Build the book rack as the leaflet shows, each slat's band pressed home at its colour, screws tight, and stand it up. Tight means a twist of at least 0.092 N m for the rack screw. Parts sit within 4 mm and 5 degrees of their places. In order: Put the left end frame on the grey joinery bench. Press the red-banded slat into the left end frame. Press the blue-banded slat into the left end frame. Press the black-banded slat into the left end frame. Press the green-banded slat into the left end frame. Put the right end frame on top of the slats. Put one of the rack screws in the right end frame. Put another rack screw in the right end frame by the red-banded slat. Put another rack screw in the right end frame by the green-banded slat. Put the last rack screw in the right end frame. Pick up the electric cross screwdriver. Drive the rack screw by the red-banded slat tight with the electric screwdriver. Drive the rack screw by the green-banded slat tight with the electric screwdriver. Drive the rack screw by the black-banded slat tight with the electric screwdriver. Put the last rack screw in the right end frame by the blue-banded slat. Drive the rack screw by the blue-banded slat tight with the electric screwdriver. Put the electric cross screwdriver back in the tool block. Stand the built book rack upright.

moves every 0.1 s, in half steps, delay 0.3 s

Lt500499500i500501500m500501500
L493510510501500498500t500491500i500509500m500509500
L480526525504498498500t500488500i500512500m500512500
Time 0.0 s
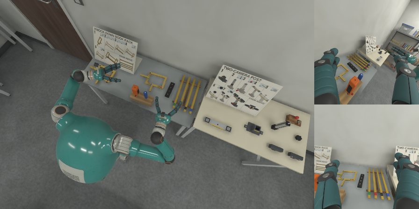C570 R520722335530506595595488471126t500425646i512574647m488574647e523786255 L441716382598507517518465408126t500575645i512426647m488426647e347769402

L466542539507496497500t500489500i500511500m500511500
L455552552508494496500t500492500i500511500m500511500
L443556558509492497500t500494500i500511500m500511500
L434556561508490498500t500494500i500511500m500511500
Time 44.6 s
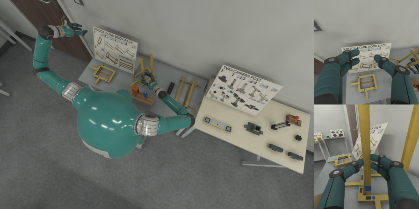C570 R476784415435500576576500565011t500486644i512514646m488514646e555758314 L380699451546557567583500444033t500526645i512476647m488476647e313724387

hold
hold
R497510501500504500500
R497520501502508501500
R498522499
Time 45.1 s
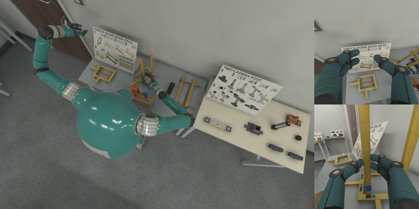C570 R476785415435500576576500565011t500486644i512514646m488514646e555758314 L380699451546557567583500444033t500526645i512476647m488476647e313724387

R498516499500504500500
R500510500
R500504500
hold
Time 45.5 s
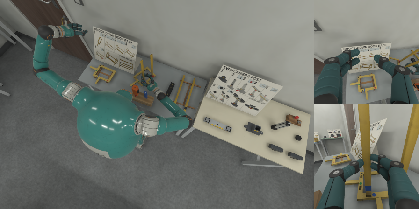C570 R476788415438499578578500562011t500486644i512514646m488514646e553762312 L380699451546557567583500444033t500526645i512476647m488476647e313724387

hold
R500504500
R500512500
R500518500
R500520500
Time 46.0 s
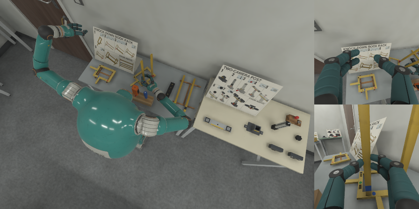C570 R476789415438499579579500562011t500486644i512514646m488514646e552764311 L380699451546557567583500444033t500526645i512476647m488476647e313724387

R501524498
R501524498
R501524498
R504524498t500531482m500475488
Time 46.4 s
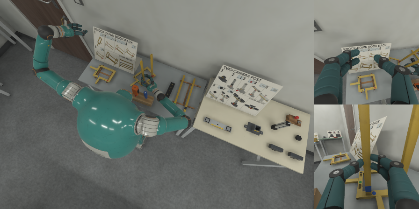C570 R475791415438498578578500562011t500486644i512514646m488514646e551764312 L380699451546557568583500444033t500526645i512476647m488476647e313724387

R504526498
hold
hold
R503524499
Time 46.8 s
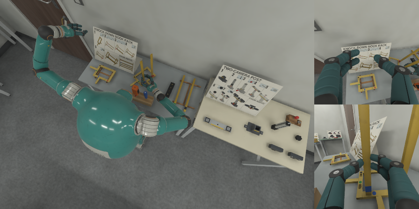C570 R475791415438497578578500562011t500486644i512514646m488514646e551764313 L380699451546558567583500444033t500526645i512476647m488476647e313724387

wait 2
R502510501498500499500t500517493i500486495m500486495
R503516499495500497500t500499500i500499500m500499500
Rt500499500i500501500m500501500
R501514498t500498500i500503500m500503500
Rt500498499i500504499m500504499
Rt500493500i500507500m500508500
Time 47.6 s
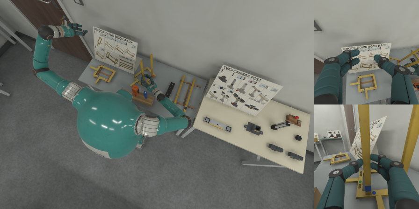C570 R476792415438499578578500562014t500484645i512515647m488515647e551764313 L380699451546558567583500444033t500526645i512476647m488476647e313724387

Rt500492500
Rt500495500i500505500
R501500498t500497500i500504500m500503500
R505500493
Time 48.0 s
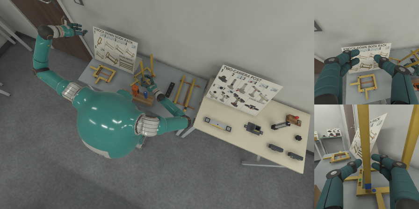C570 R476793415438499578578500562025t500479645i512520646m488521646e551764312 L380699451546557568583500444033t500526645i512476647m488476647e313724388

R508502488
R511502488
R511502488
R514502480
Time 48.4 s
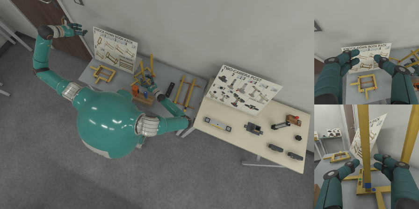C570 R476793414438499578578500562033t500475645i512525646m488525646e551764312 L380699451546557568583500444033t500526645i512476647m488476647e313724387

R521502473
R532498464
R542498456499504502500
R546494461499516502500
